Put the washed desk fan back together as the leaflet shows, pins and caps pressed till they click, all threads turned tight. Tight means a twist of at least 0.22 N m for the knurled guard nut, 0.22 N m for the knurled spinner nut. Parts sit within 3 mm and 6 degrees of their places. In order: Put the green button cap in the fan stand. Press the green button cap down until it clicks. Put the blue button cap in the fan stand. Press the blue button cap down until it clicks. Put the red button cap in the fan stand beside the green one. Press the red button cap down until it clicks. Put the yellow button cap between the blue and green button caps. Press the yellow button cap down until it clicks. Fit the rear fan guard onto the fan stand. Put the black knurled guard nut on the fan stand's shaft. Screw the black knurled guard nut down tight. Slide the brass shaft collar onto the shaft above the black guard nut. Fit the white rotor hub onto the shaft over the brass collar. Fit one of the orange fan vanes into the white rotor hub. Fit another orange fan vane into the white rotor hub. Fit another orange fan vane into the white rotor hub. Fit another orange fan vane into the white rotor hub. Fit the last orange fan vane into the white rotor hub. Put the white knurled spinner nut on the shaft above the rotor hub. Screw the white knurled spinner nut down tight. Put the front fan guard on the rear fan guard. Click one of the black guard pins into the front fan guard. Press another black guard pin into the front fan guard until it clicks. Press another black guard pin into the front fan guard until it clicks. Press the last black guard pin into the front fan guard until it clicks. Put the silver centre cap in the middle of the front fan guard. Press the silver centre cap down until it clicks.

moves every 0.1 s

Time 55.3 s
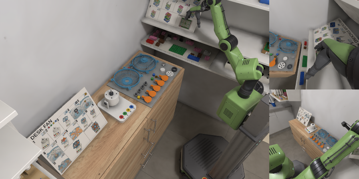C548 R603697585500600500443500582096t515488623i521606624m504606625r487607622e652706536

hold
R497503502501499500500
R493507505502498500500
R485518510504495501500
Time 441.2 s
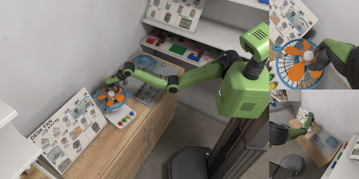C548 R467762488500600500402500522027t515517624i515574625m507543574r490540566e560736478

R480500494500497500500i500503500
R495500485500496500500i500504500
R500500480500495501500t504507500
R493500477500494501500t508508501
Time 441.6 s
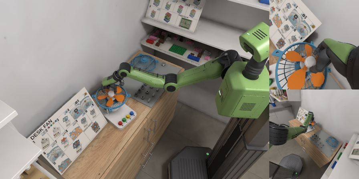C548 R463762484500600500401500516036t509509624i515577625m507543574r490540566e557732475

R493500480500495500500t509510501
R505500485500497500500t508515500
R519501493t504513499
R528501499t500502499
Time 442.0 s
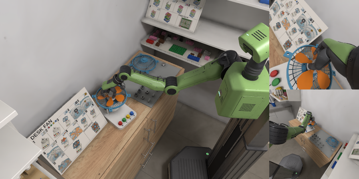C548 R465762477500600500401500511025t518520624i515577625m507543574r490540566e559735472

R522499505500502500500t497497500
R506500513500505500500t497495500
R499501519500506500500
R506500523500507500500t499498500
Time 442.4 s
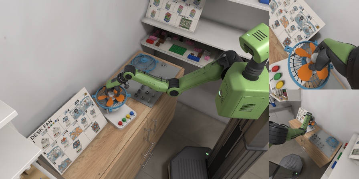C548 R469762481500600500401500516030t516517624i516581626m507543574r490540566e562739474

R506499522500506500500i498495499
R495500519500504499500i498491499
R481501511i499491499
R472500503500499500500i500498500
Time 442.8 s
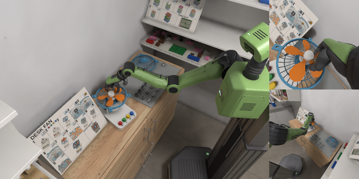C548 R467762488500600500402500522028t515516624i514575625m507543574r490540566e560736478

R479500493500497500500i501501500
R495500484500496501500i501503501
R500499479500495501500t504507501
R493500477500494500500t508508501
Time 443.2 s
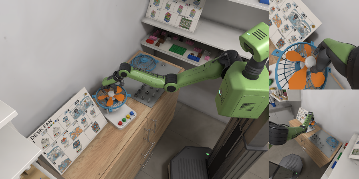C548 R463762484500600500401500516035t508510624i515577625m507543574r490540566e557733475

R493499480500495500500t510510500
R505499484500497501500t510514500
R519500492t506514499
R528501498t500503500
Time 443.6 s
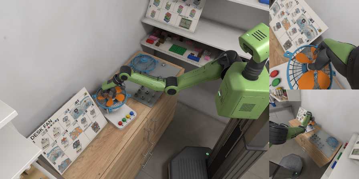C548 R463762477500600500401500511027t518518624i515577626m507543574r490540566e559736472

R522500506500502500500t497497500
R505500514500505500500
R498500519500506499500t497496500
R506500523500507499500i498497499
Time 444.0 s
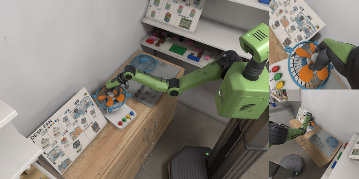C548 R469762481500600500401500516030t516517624i516581626m507543574r490540566e562739474

R507500522500506500500t499499500i498495499
R495500519500504500500i498492499
R481501511i500492499
R472500503500499500500i500498500
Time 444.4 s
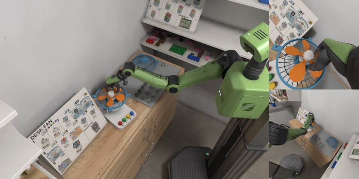C548 R467762489500600500402500522028t515517624i514576625m507543574r490540566e560736478

R479500493500497500500i501501501
R495500485500495500500i500503501
R499499479500494501500t504506500
R492500476500494501500t508507500i500501500
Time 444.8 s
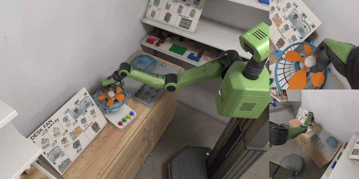C548 R463762485500600500401500517034t508511624i515577625m507543574r490540566e557732475

R495499483t512508501
R510501496499502500500t516510501
R516500507499504500500t514513500
R510499505t515512500
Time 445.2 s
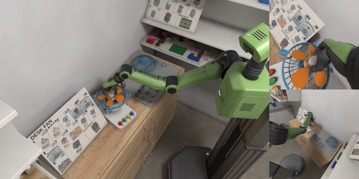C548 R465762482500600500401500515030t511515624i515577625m507543574r490540566e559735474

R503498501500501500500t513509500
R501499499t511507499
R500499499t511505499
hold
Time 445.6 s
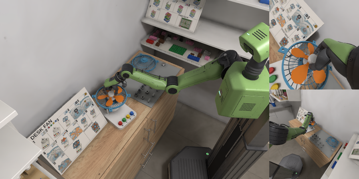C548 R466762483500600501401500515027t515519624i515577625m507543574r490540566e560736475

R500499498t510501500i500503500
R502499497t510500500
Rt509499500i500502500
R499499498t502497500
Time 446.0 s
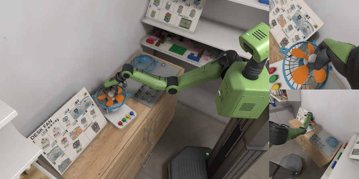C548 R467762483500600500401500515028t523519624i515580625m507543574r490540566e560737475

R498499501t493496500
R498500502t491496500
hold
hold
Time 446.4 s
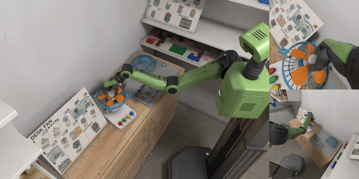C548 R466762483500600500401500516032t516514624i515580625m507543574r490540566e559736475

hold
Rt499505500i500495500
hold
Rt500505500i500495500
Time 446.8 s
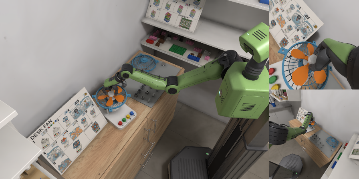C548 R466762483500600500401500516029t515516624i515577625m507543574r490540566e559736475

Rt500504500i500495500
Rt500499500i500495500
Ri500495500
R500500500i500495500
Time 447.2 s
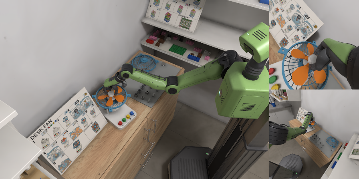C548 R466762483500600500401500516025t515517624i515570626m507543574r490540566e559736475

Ri500497500
Rt501505500i501495499
Rt501508499i501493498m500500497r500500497
Rt501506499i501495498
Rt500506499i500494499m500500497r500500497
Rm500500497r500500497
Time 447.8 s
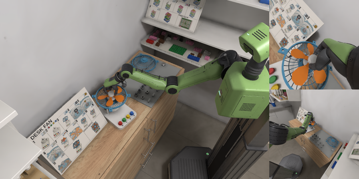C548 R466762483500600500401500516022t515520624i515569625m507543571r490540562e559736475

Rm500500497
Ri501493499m500500497r500501498
hold
Rt501506499m500501498r500501498
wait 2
Rm500500499
hold
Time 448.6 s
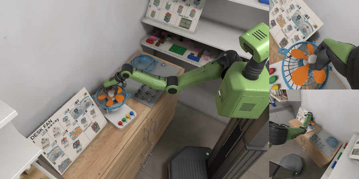C548 R466762483500600500401500516022t515520624i515569626m507544566r490542559e559736475

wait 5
Ri501494499m500500501r500500501
Rt500496500i500504500m500500502r500500502
Rt498495500i502505500m500500503r500499503
Rt492497500i508503500m500500503
Rt485502500i515498500m500500503r500500502
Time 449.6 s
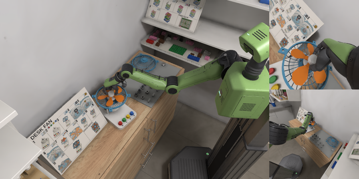C548 R466762483500600500401500516028t510516624i521573626m507544569r490541561e559736475

Rt482507500i517493500r500500502
Rt487509500i511492500m500500502
Rt497511500i503490499r500500502
Rt506513500i495487498
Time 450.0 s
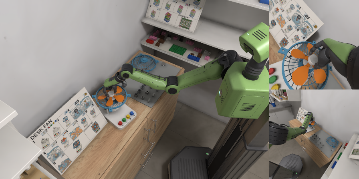C548 R466762483500600500401500516015t495524624i534564626m507544571r490541563e559736475

Rt510514499i492486496m500500501
Rt512509500i493491497
Rt512508500
Rt513508499i493492497
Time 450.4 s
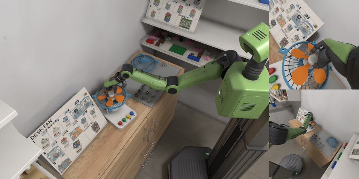C548 R466762483500600500401500516012t498526624i531561625m507544572r490541564e560736475

Rt514508499i492492497r500500501
Rt515509498i491492496m500500501
Rt516509498i490492496
Rt517511498i491491497
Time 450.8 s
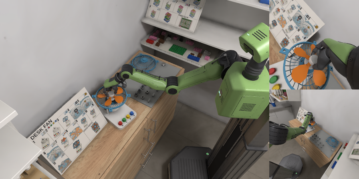C548 R466762482500600500401500515017t502522623i523565625m507544573r490541565e559736474

Rt518512498i492491497
Rt517513498
Rt508498500i496505500
Rt508495500i497508501
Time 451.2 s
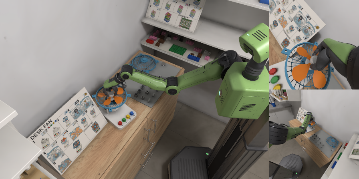C548 R466762481500600500401500515020t511519624i517566625m507544573r490541565e559736474

Rt507494500i497509501
Rt498497500i502508501
Rt486500500i511500500
Rt481506500i518494500
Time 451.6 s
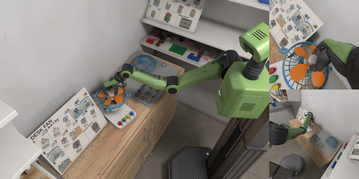C548 R466762483500600500401500516028t508516624i523573626m507544573r490541565e559736475

Rt482508500i516492500
R500500499t492510500i508491499
Rt502512500i498488498
Rt509515500i492486497
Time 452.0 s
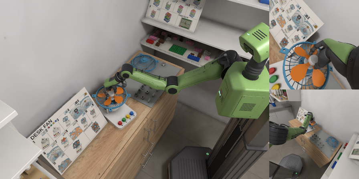C548 R466762483500600500401500516012t496525624i533560625m507544573r490541565e559736475

Rt513511500
Ri494492497
Rt513509499i494492497
R500500501t513510499i492493497
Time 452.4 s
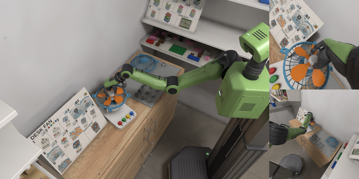C548 R466762482500600500401500516013t499524624i530560625m507544573r490541565e559736475

Rt514510498i491493497
Rt515511498i491493497
Rt516511498i492492497
Rt517512498i493491497
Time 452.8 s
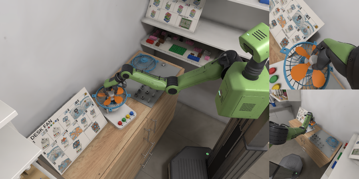C548 R466762482500600500401500515018t505521624i521565626m507544573r490541565e560736474

hold
Rt509513497i497490497
Rt506506499i498496499
Rt507497500i497505500
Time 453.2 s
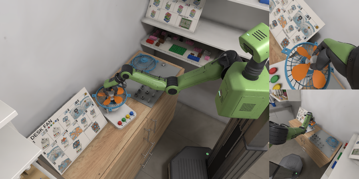C548 R466762481500600500401500515019t511521624i517565625m507544573r490541565e559736474

Rt507494500i497509500
Rt506494500
Rt501496500
Rt499498500
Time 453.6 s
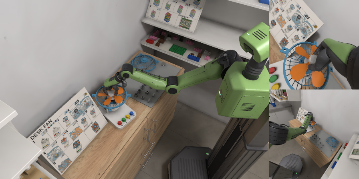C548 R466762483500600500401500516029t517515624i514574625m507544573r490541565e560736475

R500500500t498500500i501500500
R500500499t500501500i500501500
Rt499502500i500502500m500500501
Rt499502500r500499501
Rt499500500i500503500
R500499501i500503500
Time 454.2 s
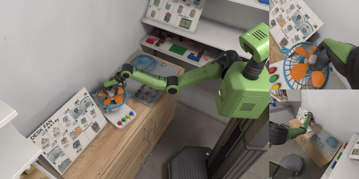C548 R466762483500600500401500516029t515516624i515576625m507544574r490540566e560736475

R501498504500501500500
R501498505500502500500
hold
hold
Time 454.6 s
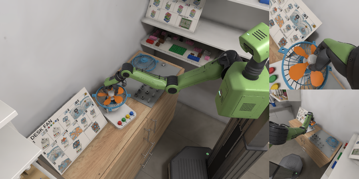C548 R466761484500600500402500517030t515516624i515578625m507544574r490540566e560736475

hold
Rt500505500i500495500
hold
Rt500505500i500495500
Rt500500501i500495500
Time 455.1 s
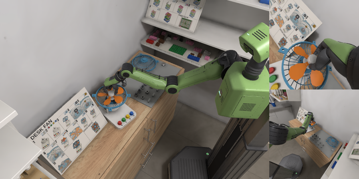C548 R466761484500600500402500517025t515519624i515574625m507544574r490540566e560736475

Rt500499500i500495500
Ri500495500
Rt500505499i501496499
Rt501511498i502491498m500499498r500501498
Rt501516497i502486496m500500497r500500497
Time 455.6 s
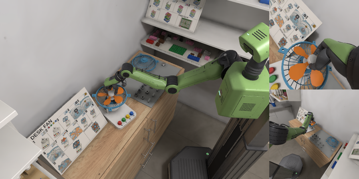C548 R466762484500600500402500517022t515520624i515570625m507544573r490541565e560736475

Rr500500497
Ri502486497m500500497r500500497
Ri502486497m500500497r500500497
Rm500500497r500500497
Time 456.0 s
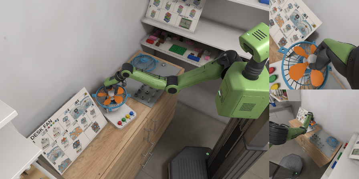C548 R466762484500600500402500517021t515521624i516570625m507544569r490540562e560736475

hold
Rm500500497r500501497
hold
hold
Rm500500497r500501498
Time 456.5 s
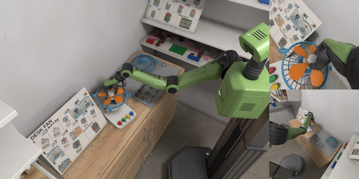C548 R466762484500600500402500517021t515521624i516570625m507544565r490541558e560736475

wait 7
R500499499
hold
hold
Rt501512498i501489498m500500501r500500501
Rt500498500i500502500m500500502r500499502
Rt500495500i500505500m500500503
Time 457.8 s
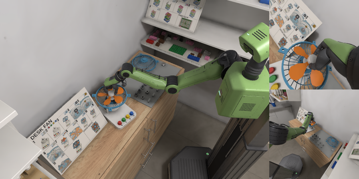C548 R466761484500600500402500517023t515519624i515571625m507544564r490542558e559736475

Rt501496500r500499502
Ri499502500m500500502r500500502
Rt502499500m500500502r500500502
Rr500500502
Rt501504500i500495500m500500502
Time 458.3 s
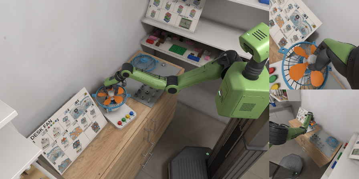C548 R466761484500600500402500517028t517516624i514574625m507544567r490541561e559736475

Rt500512498i501488498r500500501
Rt500519497i502482497r500500501
Rt497517497i503483496m500500501
Rt496516497i503483496
Rt495516497i504483496
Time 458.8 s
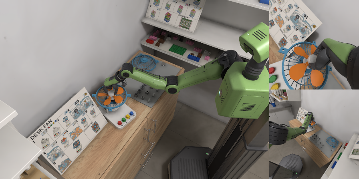C548 R466761484500600500402500517021t516521624i515570625m507544569r490541562e559736475

Rt495517496i505483495r500500501
Rt494519496i506482495
Rt492520497i506481495
Rt491521497i504481495
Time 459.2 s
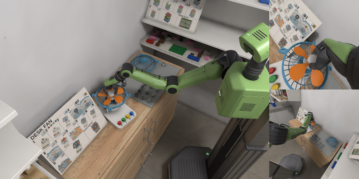C548 R466761484500600500402500518020t515521625i523568625m507544569r490541562e559736475

R500500500t492522497i502481495m500500501
Rt493522496i499481495
Rt486506498i505498500
Rt484503498i505502500
